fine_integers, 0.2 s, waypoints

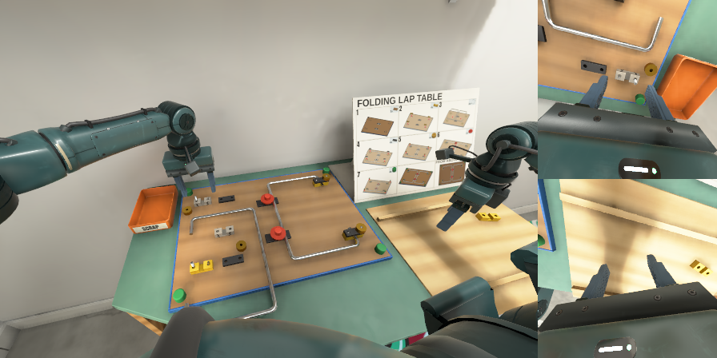R 264 -542 71, -1 1 -100, 36 -93 -2, 66. L 560 23 70, 0 -1 -100, 10 99 -1, 66. Base. Head -19 41. Camera 109 -27 468, 71 -24 -66, -32 -95 0
26391,-54165,7133,-30745,-5746,168,6624,56012,2312,7020,-1611,-31349,85,6619,0,0,0,-3303,7202

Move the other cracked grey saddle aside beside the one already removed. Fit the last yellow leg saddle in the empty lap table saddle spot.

24313,-65604,7008,-31256,2534,86,6624,55996,2324,7050,-1595,-31349,128,6619,21,10,1,-3299,7201
